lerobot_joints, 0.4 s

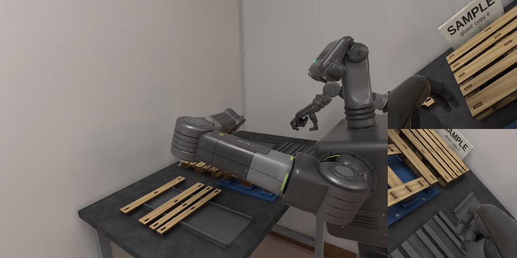R joints 98 111 -67 121 105 -70 -5, 346 -451 126, 0 1 -100, 96 30 0, 27, tips 16 18 107, 16 76 108, 6 44 74, -10 40 66, -22 39 59. L joints 118 17 -100 98 69 -76 87, 552 -17 85, 0 -5 -100, -100 -1 0, 40, tips 15 -19 124, 24 -74 126, 6 -74 125, -10 -39 65, -21 -39 59. Torso joints 170. Base. Camera -46 737 502, 65 -71 -27, -75 -66 -8
{"right_j1.pos": 98.0, "right_j2.pos": 110.8, "right_j3.pos": -67.5, "right_j4.pos": 121.0, "right_j5.pos": 104.9, "right_j6.pos": -69.7, "right_j7.pos": -5.2, "right_grip.pos": 28, "right_thumb_x.pos": 16.0, "right_thumb_y.pos": 18.0, "right_thumb_z.pos": 106.6, "right_index_x.pos": 16.2, "right_index_y.pos": 76.1, "right_index_z.pos": 107.8, "right_middle_x.pos": 6.3, "right_middle_y.pos": 44.0, "right_middle_z.pos": 74.3, "right_ring_x.pos": -9.8, "right_ring_y.pos": 39.8, "right_ring_z.pos": 65.9, "right_little_x.pos": -21.6, "right_little_y.pos": 39.3, "right_little_z.pos": 59.2, "left_j1.pos": 117.8, "left_j2.pos": 17.0, "left_j3.pos": -100.1, "left_j4.pos": 98.2, "left_j5.pos": 68.5, "left_j6.pos": -75.6, "left_j7.pos": 87.4, "left_grip.pos": 42, "left_thumb_x.pos": 15.1, "left_thumb_y.pos": -19.1, "left_thumb_z.pos": 124.4, "left_index_x.pos": 24.2, "left_index_y.pos": -74.3, "left_index_z.pos": 125.8, "left_middle_x.pos": 6.0, "left_middle_y.pos": -74.5, "left_middle_z.pos": 125.5, "left_ring_x.pos": -9.7, "left_ring_y.pos": -39.5, "left_ring_z.pos": 65.3, "left_little_x.pos": -21.2, "left_little_y.pos": -39.3, "left_little_z.pos": 59.0, "t1.pos": 169.7, "forward.pos": 0.0, "left.pos": 0.0, "turn_left.pos": 0.0}

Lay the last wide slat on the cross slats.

{"right_j1.pos": 98.0, "right_j2.pos": 110.8, "right_j3.pos": -67.5, "right_j4.pos": 120.9, "right_j5.pos": 104.9, "right_j6.pos": -69.8, "right_j7.pos": -5.3, "right_grip.pos": 28, "right_thumb_x.pos": 15.9, "right_thumb_y.pos": 18.1, "right_thumb_z.pos": 106.6, "right_index_x.pos": 16.2, "right_index_y.pos": 76.2, "right_index_z.pos": 107.8, "right_middle_x.pos": 6.3, "right_middle_y.pos": 44.0, "right_middle_z.pos": 74.4, "right_ring_x.pos": -9.8, "right_ring_y.pos": 39.7, "right_ring_z.pos": 66.3, "right_little_x.pos": -21.6, "right_little_y.pos": 38.7, "right_little_z.pos": 59.4, "left_j1.pos": 116.8, "left_j2.pos": 28.9, "left_j3.pos": -102.6, "left_j4.pos": 97.0, "left_j5.pos": 68.3, "left_j6.pos": -69.4, "left_j7.pos": 75.5, "left_grip.pos": 42, "left_thumb_x.pos": 15.4, "left_thumb_y.pos": -19.3, "left_thumb_z.pos": 124.3, "left_index_x.pos": 24.2, "left_index_y.pos": -74.9, "left_index_z.pos": 125.8, "left_middle_x.pos": 6.0, "left_middle_y.pos": -74.6, "left_middle_z.pos": 125.4, "left_ring_x.pos": -9.9, "left_ring_y.pos": -40.5, "left_ring_z.pos": 65.7, "left_little_x.pos": -20.8, "left_little_y.pos": -39.1, "left_little_z.pos": 58.8, "t1.pos": 169.7, "forward.pos": 0.1, "left.pos": -0.3, "turn_left.pos": 0.0}
